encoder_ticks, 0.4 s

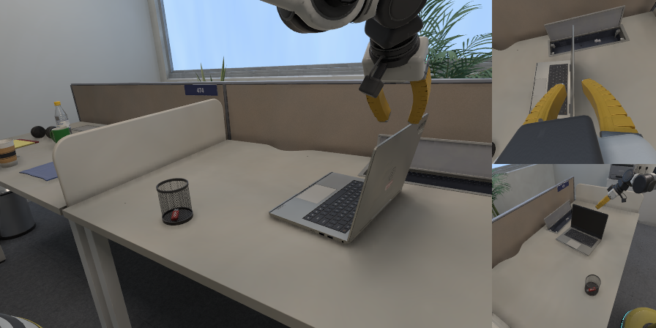R joints 38 36 108 28 60 -46, 710 -397 264, 64 1 -77, 1 -100 -1, 34. Torso joints 19. Camera 60 -511 407, 75 57 -34, 58 -81 -8
2480,2461,3273,2365,2734,1526,34,19

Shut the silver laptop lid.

2505,2631,3208,2360,2728,1522,33,19
